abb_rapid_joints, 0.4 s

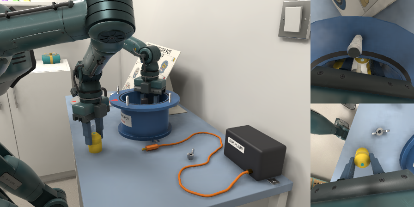R joints 104 28 -125 128 -97 61 -32, 309 -101 43, 0 -1 -100, 76 65 0, 39. L joints 96 8 -116 67 -74 70 -80, 538 34 61, 0 1 -100, 71 -71 -1, 39. Torso joints 369. Base. Camera 231 -846 402, 33 89 -32, 94 -35 0
T_ROB_R: MoveAbsJ [104.3,27.7,-124.8,128.1,-97.3,60.8,-31.9], vmax, fine, tool0;
T_ROB_R: g_MoveTo 39.0;
T_ROB_L: MoveAbsJ [96.0,7.6,-116.0,66.5,-73.7,70.3,-80.3], vmax, fine, tool0;
T_ROB_L: g_MoveTo 38.8;
Set_torso [368.5];
Set_base [0.0,0.0,0.0];

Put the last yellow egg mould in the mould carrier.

T_ROB_R: MoveAbsJ [104.4,27.7,-124.7,128.1,-97.3,60.8,-32.0], vmax, fine, tool0;
T_ROB_R: g_MoveTo 34.1;
T_ROB_L: MoveAbsJ [96.0,7.6,-116.0,66.6,-73.8,70.1,-80.2], vmax, fine, tool0;
T_ROB_L: g_MoveTo 50.0;
Set_base [0.1,-0.1,0.0];
